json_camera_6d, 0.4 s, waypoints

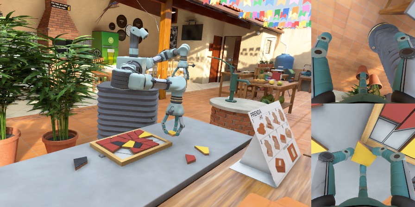R 88 144 1104, -9 98 15, -64 -17 75, 46, tips 0 -31 146, 27 16 146, -27 15 146. L 220 -210 1818, -6 97 23, 19 23 -95, 142, tips 0 82 147, 71 -41 147, -71 -41 147. Base. Camera 454, 6 -97 -23
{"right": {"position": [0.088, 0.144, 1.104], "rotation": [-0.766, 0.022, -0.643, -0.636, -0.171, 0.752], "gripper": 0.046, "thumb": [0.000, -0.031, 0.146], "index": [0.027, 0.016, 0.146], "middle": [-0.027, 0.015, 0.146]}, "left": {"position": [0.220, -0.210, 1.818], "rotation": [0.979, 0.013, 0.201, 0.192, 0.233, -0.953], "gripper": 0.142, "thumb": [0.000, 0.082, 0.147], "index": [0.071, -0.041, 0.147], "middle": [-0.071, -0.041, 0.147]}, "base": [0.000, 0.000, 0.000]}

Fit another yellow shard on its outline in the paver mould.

{"right": {"position": [0.051, 0.147, 1.085], "rotation": [-0.978, -0.133, 0.163, 0.174, -0.077, 0.982], "gripper": 0.031, "thumb": [0.000, -0.027, 0.145], "index": [0.021, 0.012, 0.144], "middle": [-0.021, 0.011, 0.144]}, "left": {"position": [0.220, -0.210, 1.818], "rotation": [0.980, 0.013, 0.201, 0.192, 0.232, -0.954], "gripper": 0.142, "thumb": [0.000, 0.082, 0.147], "index": [0.071, -0.041, 0.147], "middle": [-0.071, -0.041, 0.147]}, "base": [0.000, 0.000, 0.000]}
